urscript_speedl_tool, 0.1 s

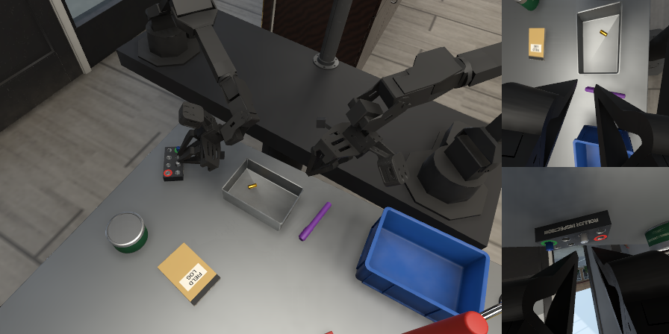R -142 636 474, -78 62 -8, 11 2 -99, 19. L 150 505 350, -41 91 -9, 69 38 61, 22. Camera 690, 4 82 57, 100 -5 0

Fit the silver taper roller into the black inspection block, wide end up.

speedl(in_tool([-0.046, -0.003, -0.187, -0.04, 0.00, 0.00]), a=5) # right
rq_move(184) # right
speedl(in_tool([0.000, 0.000, 0.000, 0.00, 0.00, 0.00]), a=5) # left
rq_move(169) # left
